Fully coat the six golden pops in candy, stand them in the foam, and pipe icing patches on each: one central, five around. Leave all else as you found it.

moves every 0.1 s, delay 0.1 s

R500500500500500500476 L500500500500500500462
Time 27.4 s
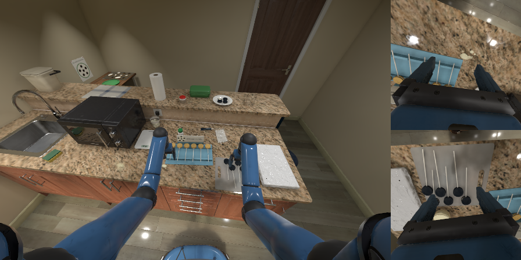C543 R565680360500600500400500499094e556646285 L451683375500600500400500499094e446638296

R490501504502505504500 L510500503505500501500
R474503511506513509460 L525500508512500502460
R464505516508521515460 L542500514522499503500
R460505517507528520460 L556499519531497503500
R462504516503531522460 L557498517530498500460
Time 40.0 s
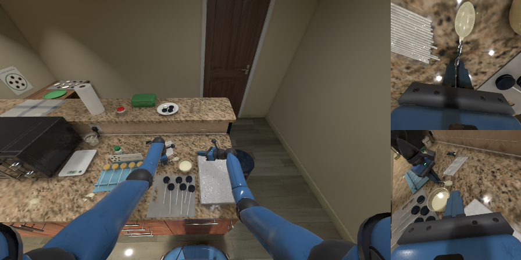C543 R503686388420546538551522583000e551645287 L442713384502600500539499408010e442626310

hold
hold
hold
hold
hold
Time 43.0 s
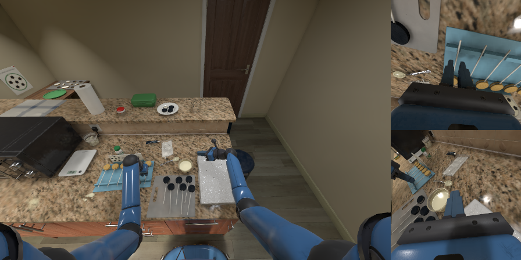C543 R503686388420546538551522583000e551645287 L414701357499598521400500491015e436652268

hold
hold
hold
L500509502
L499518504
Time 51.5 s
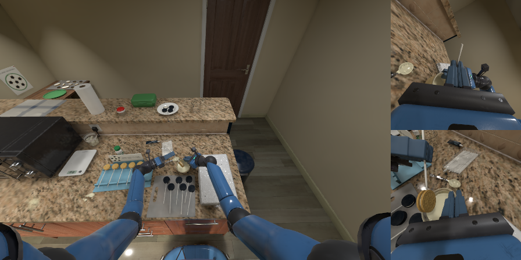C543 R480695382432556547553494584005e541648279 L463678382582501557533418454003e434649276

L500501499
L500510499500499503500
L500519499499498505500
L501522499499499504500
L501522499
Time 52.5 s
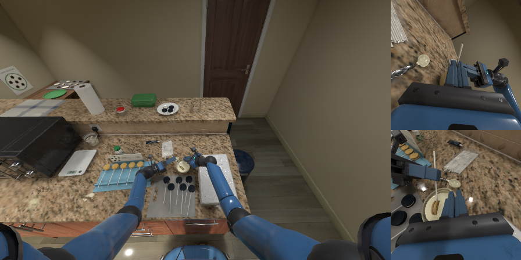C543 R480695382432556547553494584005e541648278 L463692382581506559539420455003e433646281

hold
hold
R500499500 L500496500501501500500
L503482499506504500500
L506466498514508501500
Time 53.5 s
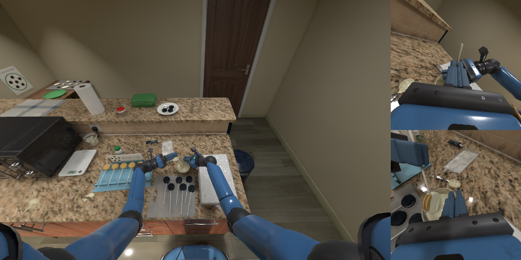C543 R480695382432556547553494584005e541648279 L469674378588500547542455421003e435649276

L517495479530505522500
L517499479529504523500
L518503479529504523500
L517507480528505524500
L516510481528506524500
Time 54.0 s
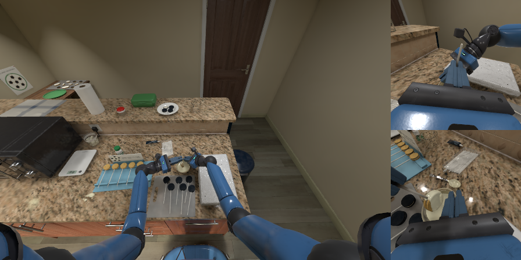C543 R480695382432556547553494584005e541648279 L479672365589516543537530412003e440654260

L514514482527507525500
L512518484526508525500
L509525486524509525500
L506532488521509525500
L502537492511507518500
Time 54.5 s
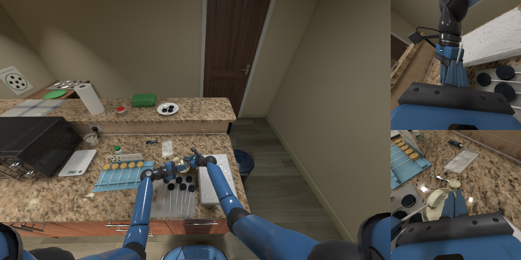C543 R480695383432556547553494584005e541648279 L485681358584534543503576435003e442656253

L499536496501503510500
L499522498
L499507500499500502500
L500500500500500501500
hold
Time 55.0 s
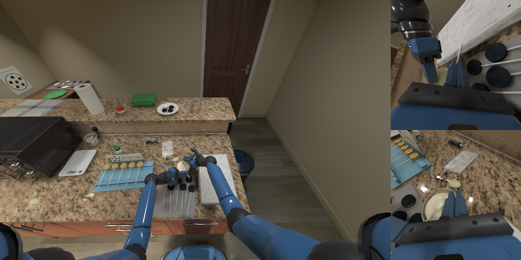C543 R480695382432556547553494584005e541648278 L486695355579546541484580442003e443656252

L500499499
hold
hold
L500498500
L500492500
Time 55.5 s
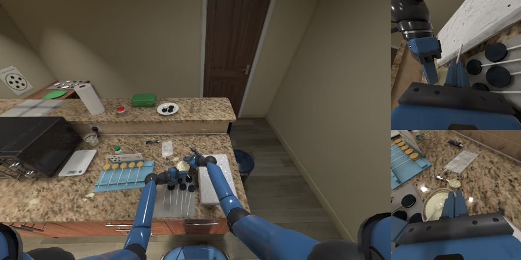C543 R480695382432556547553494584005e541648279 L486695355579545541484580442003e443656252

L500485499
L500482499
L500482499
L500482500
L500482500
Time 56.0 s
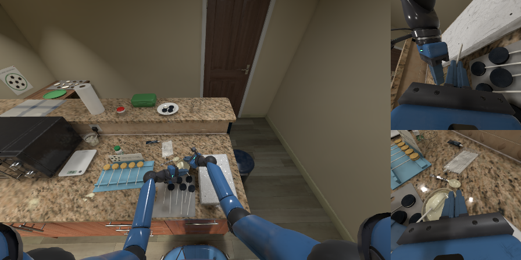C543 R480695382432556547553494584005e541648279 L486688355579546541484580442003e443656251

R501500500499500502500 L501482500
R502501501497500504500 L501484499
R504502502495500506500 L500490499
R504503503494499507500
R505505503494500508500 L500499500
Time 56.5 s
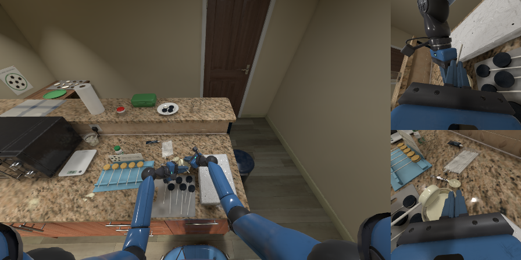C543 R481697383428553544553502585005e542647282 L486680355579546541484580442003e443656251

R505505504493500508500
R504505503493500508500
R504504502494500507500
R503503501496500505500
R502501501497500504500
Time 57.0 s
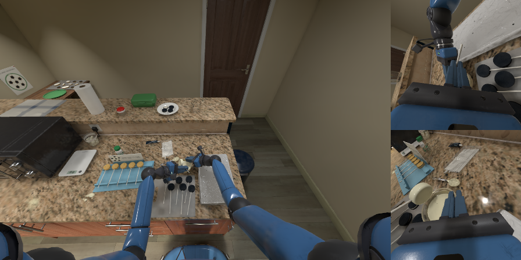C543 R483700385421547539552519584005e543643289 L486680355579545541484580442003e443656251

R501500500
R501500499499500501510
hold
hold
R500500500
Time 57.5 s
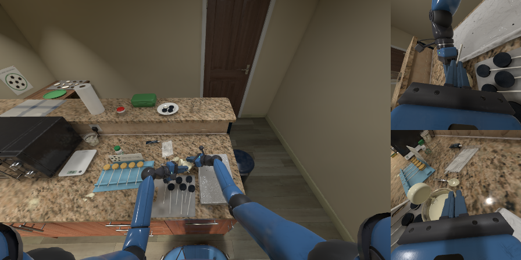C543 R484700385420546538551522583005e543643290 L486680355579545541484580442003e443656251

hold
hold
hold
hold
hold
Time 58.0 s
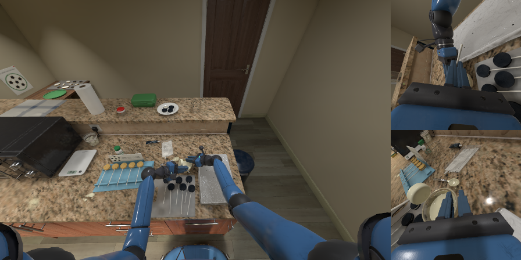C543 R484700386419546538551522583015e543642291 L486680355579545541484580442003e443656251

hold
hold
hold
hold
hold
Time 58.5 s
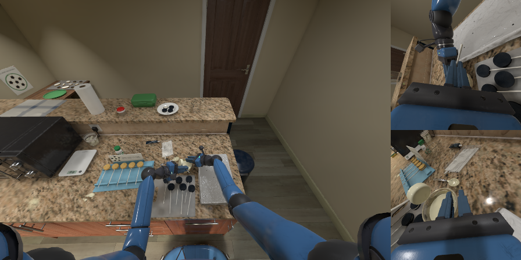C543 R484700386419546538551522583015e543642291 L486680355579545541484580442003e443656251

hold
hold
hold
hold
hold
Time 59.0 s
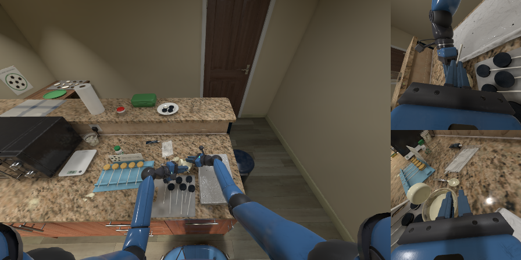C543 R484700386419546538551522583015e543642291 L486680355579545541484580442003e443656251

hold
hold
hold
hold
hold
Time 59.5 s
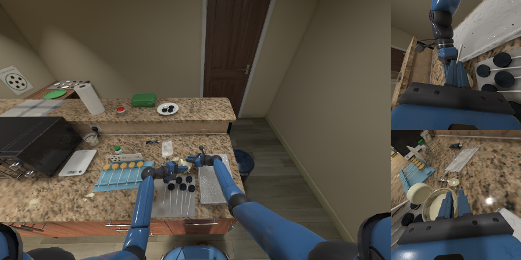C543 R484700386419546538551522583015e543642291 L486680355579545541484580442003e443656251

hold
hold
hold
hold
hold
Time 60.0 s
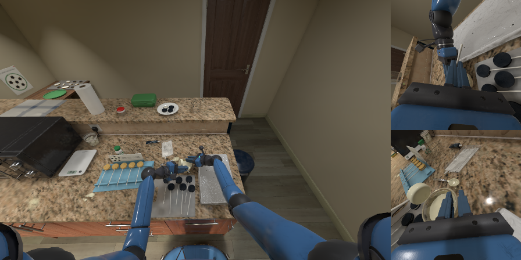C543 R484700386419546538551522583015e543642291 L486680355579545541484580442003e443656251

hold
hold
hold
hold
hold
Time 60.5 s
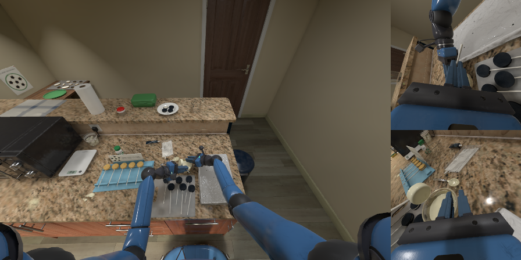C543 R484700386419546538551522583015e543642291 L486680355579545541484580442003e443656251

hold
hold
hold
hold
hold
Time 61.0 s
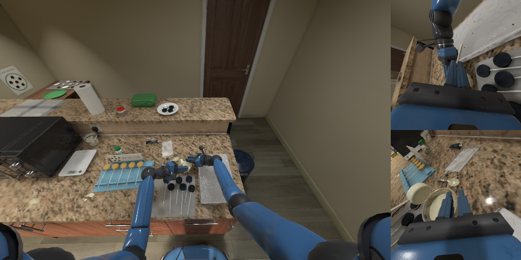C543 R484700386419546538551522583015e543642291 L486680355579545541484580442003e443656251

hold
hold
hold
hold
hold
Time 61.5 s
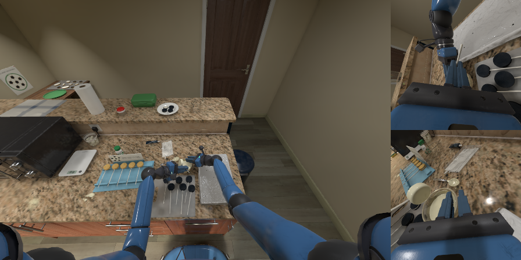C543 R484700386419546538551522583015e543642291 L486680355579545541484580442003e443656251

hold
hold
hold
hold
hold
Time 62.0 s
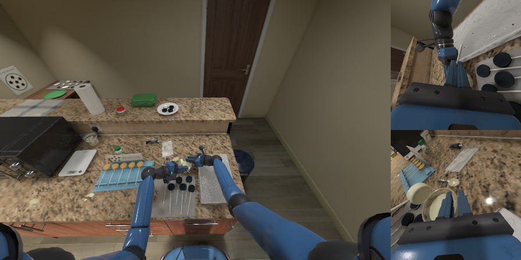C543 R484700386419546538551522583015e543642291 L486680355579545541484580442003e443656251

hold
hold
hold
hold
hold
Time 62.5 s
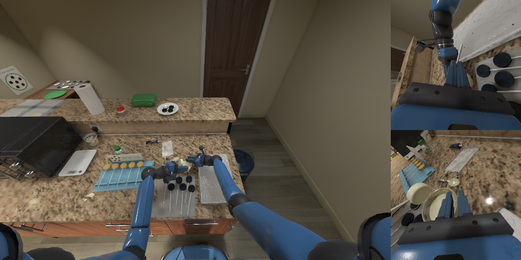C543 R484700386419546538551522583015e543642291 L486680355579545541484580442003e443656251

hold
hold
hold
hold
hold
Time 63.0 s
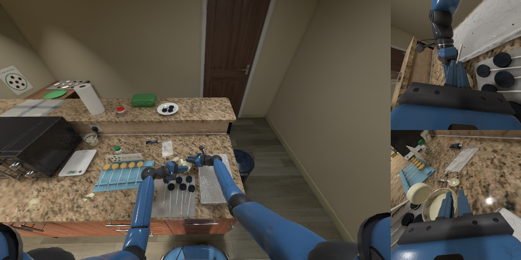C543 R484700386419546538551522583015e543642291 L486680355579545541484580442003e443656251

hold
hold
hold
hold
hold
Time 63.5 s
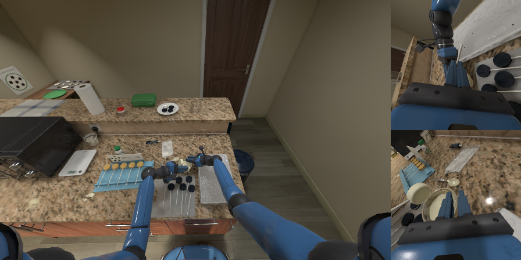C543 R484700386419546538551522583015e543642291 L486680355579545541484580442003e443656251

hold
hold
hold
hold
hold
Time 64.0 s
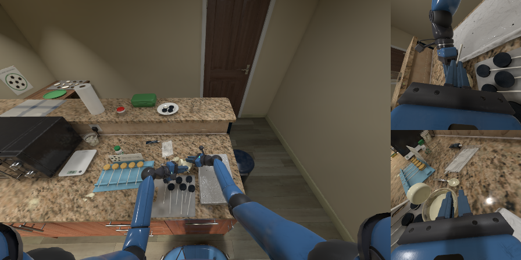C543 R484700386419546538551522583015e543642291 L486680355579545541484580442003e443656251

hold
hold
hold
hold
hold
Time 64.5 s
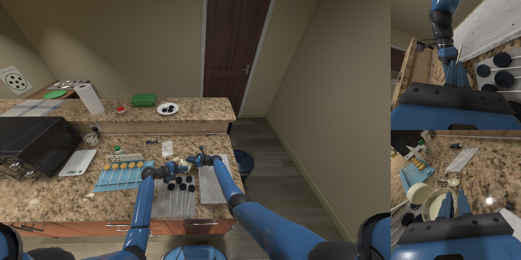C543 R484700386419546538551522583015e543642291 L486680355579545541484580442003e443656251

hold
hold
hold
hold
hold
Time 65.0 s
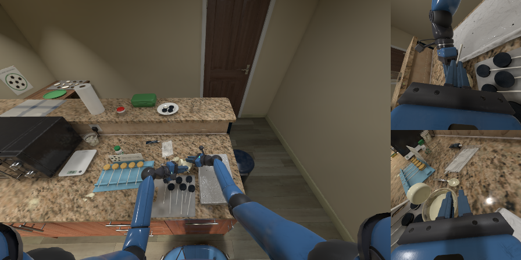C543 R484700386419546538551522583015e543642291 L486680355579545541484580442003e443656251

hold
hold
hold
hold
hold
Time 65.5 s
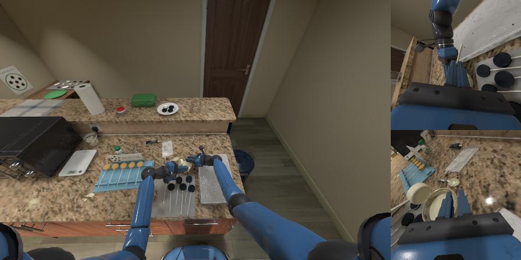C543 R484700386419546538551522583015e543642291 L486680355579545541484580442003e443656251

hold
hold
hold
hold
R501487501504497501500 L498491497505504499500
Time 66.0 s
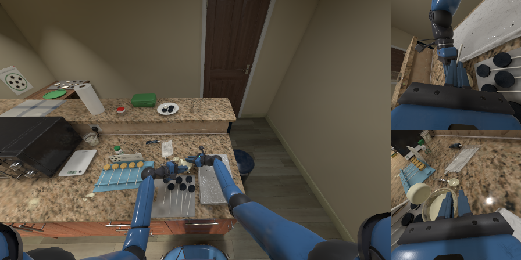C543 R484700386419546538551522583015e543642291 L486680355579545541484580442003e443656251

R504473503509493501500 L496484494510510497500
R513468500517485499500 L494485493512514495500
R523470494524477496485 L493487493514516493500
R528475490526473494500 L493489495515516492500
R529481488527472494500 L494492496515515490500
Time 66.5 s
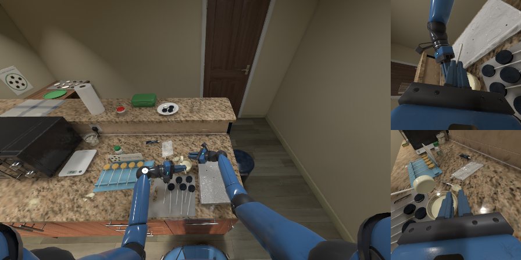C543 R491687385412540527527494596015e548642292 L483673352590530530482591464003e441655257

R527484486527472495500 L495493498515514489500
R522484484526471497500 L495493499516513488500
R511481481525470499500 L497492500516511488500
R499480479525470500500 L499492500514509489500
R488482479525471502500 L500495500508505493500
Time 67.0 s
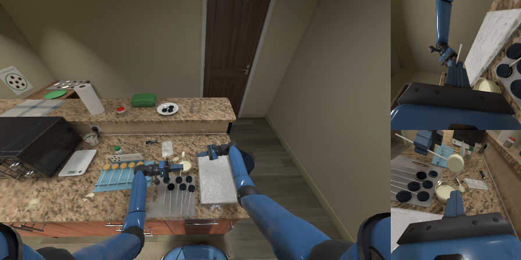C543 R501677376408539498476447581000e552637299 L480669351599503512498600495003e438652268

R480483481526471504515
R476484481526471505500
R474485482526472506500
R473487484522473505500
R474488486517476503500
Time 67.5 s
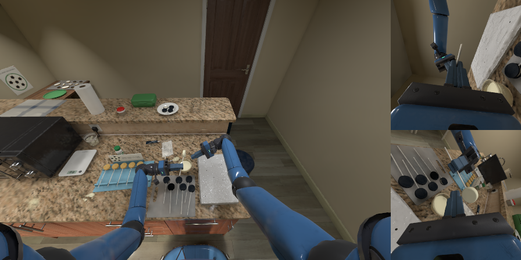C543 R491669367413540472452418531000e547632305 L480668352600498509502600500003e437652270

R484492492510485502500
R495498497
hold
hold
hold
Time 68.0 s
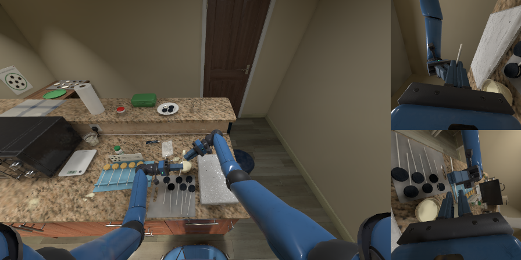C543 R484666363420543459450413506015e542627309 L481668352600499510502600499003e438652269

hold
hold
hold
hold
hold
